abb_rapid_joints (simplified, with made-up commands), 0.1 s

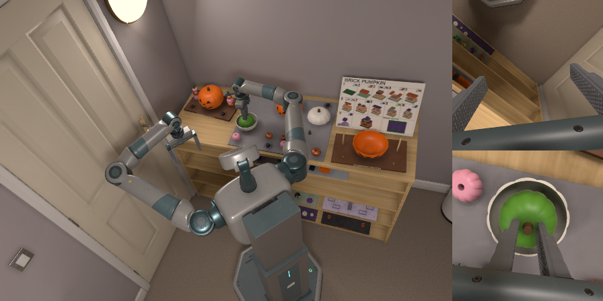R joints 87 39 -83 73 -94 94 -9, 726 -328 100, 0 0 -100, 68 -74 0, 27. L joints 113 34 -87 112 -66 97 -100, 507 128 293, 0 0 -100, 0 100 0, 128. Torso joints 675. Base. Camera -650 233 1581, 62 -17 -76, -47 -86 -20
T_ROB_R: MoveAbsJ [87.4,39.2,-83.0,72.7,-93.6,94.3,-9.2], v10, fine, tool0;
T_ROB_R: g_MoveTo 26.6;
T_ROB_L: MoveAbsJ [113.1,33.8,-87.1,111.7,-66.3,97.2,-100.0], v10, fine, tool0;
T_ROB_L: g_MoveTo 128.0;
Set_torso [675.2];
Set_base [0.0,0.0,0.0];

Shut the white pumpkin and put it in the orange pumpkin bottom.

T_ROB_R: MoveAbsJ [89.2,40.3,-82.5,73.7,-92.6,96.4,-9.3], v100, fine, tool0;
T_ROB_L: MoveAbsJ [113.1,33.8,-87.1,111.8,-66.3,97.2,-100.0], v10, fine, tool0;
Set_base [-0.2,-0.1,0.0];
